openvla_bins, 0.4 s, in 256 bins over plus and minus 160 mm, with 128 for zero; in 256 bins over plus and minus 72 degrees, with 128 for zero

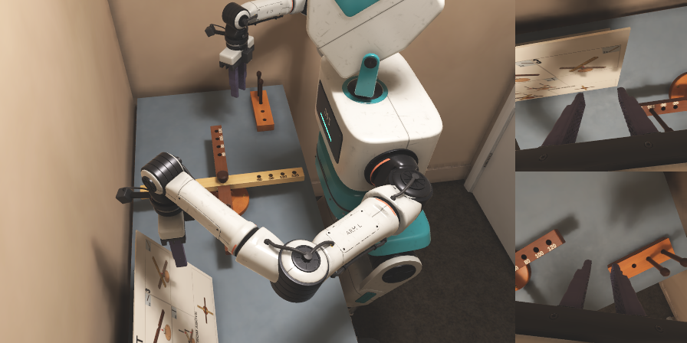R -62 -264 1513, 0 67 75, 48 -65 58, 34. L -172 174 1053, 1 66 75, -14 -74 65, 56. Base. Camera 1143, 0 -66 -75

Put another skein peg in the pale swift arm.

168 88 178 128 128 128 67 128 128 128 128 128 128 112 128 128 128
